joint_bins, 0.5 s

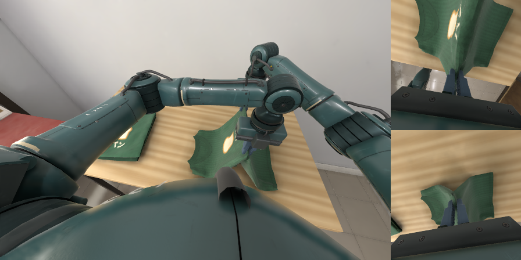R joints 74 15 -62 66 -114 104 -136, 566 -96 212, 0 1 -100, 1 -100 -1, 8. L joints 81 -3 -82 93 82 -100 95, 352 -100 217, -1 1 -100, 2 -100 -1, 7. Torso joints 454. Base. Head 12 50. Camera 105 16 577, 63 13 -77, 21 -98 0

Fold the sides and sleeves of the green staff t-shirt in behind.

128 128 128 129 128 129 129 15 128 128 128 128 128 128 128 14 128 128 128 128 128 128
